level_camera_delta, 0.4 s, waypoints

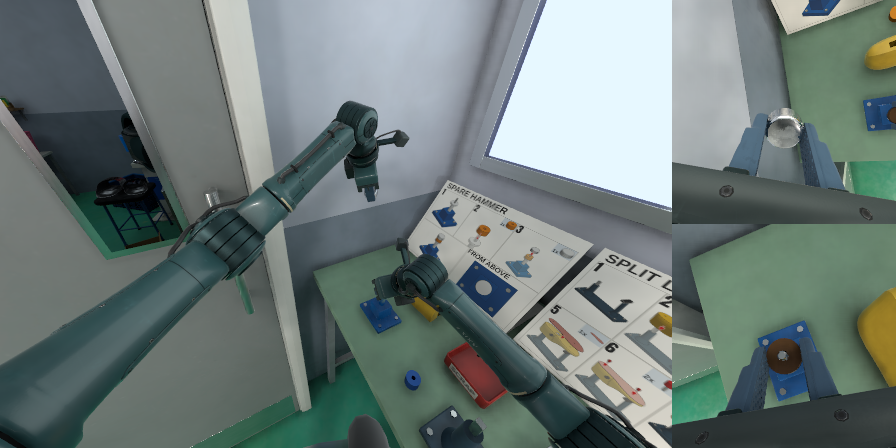R 131 476 403, -15 82 54, 96 0 27, 31. L 89 251 535, 25 86 44, 3 45 -89, 32. Base. Camera 590, 0 55 83, 100 0 0

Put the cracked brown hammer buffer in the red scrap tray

R501484498500500500492 L500499500500500500490 B500500500
